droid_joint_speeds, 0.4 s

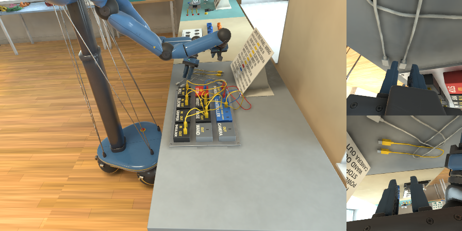R joints 6 41 66 44 -107 -82, 652 -125 179, -2 66 -75, -100 0 2, 25. L joints -29 31 66 29 -105 76, 466 -117 51, -38 -33 -86, 66 -75 0, 25. Torso joints 697. Base. Camera 278 -1522 807, 4 80 -60, 99 -12 -9

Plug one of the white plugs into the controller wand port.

[0.00, 0.00, 0.00, 0.00, 0.00, 0.00, 0.74, -0.03, 0.00, -0.02, 0.00, 0.02, 0.02, 0.74, 0.000, 0.000, 0.000, 0.000]
